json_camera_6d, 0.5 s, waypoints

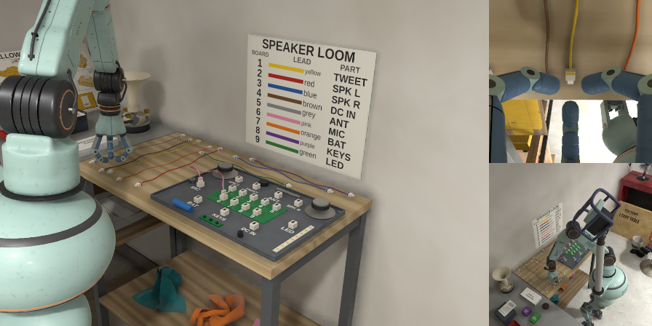R -408 -6 1442, -7 94 34, 32 34 -88, 25, tips 0 -20 133, 18 10 132, -18 10 133. Base. Camera 603, 2 -92 -39
{"arm": {"position": [-0.408, -0.006, 1.442], "rotation": [0.943, -0.049, 0.328, 0.325, 0.338, -0.883], "gripper": 0.025, "thumb": [0.000, -0.020, 0.133], "index": [0.018, 0.010, 0.132], "middle": [-0.018, 0.010, 0.133]}, "base": [0.000, 0.000, 0.000]}

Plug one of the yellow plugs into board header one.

{"arm": {"position": [-0.411, 0.005, 1.448], "rotation": [0.946, -0.042, 0.323, 0.317, 0.346, -0.883], "gripper": 0.025, "thumb": [0.000, -0.020, 0.133], "index": [0.018, 0.010, 0.132], "middle": [-0.018, 0.010, 0.133]}, "base": [0.000, 0.000, 0.000]}
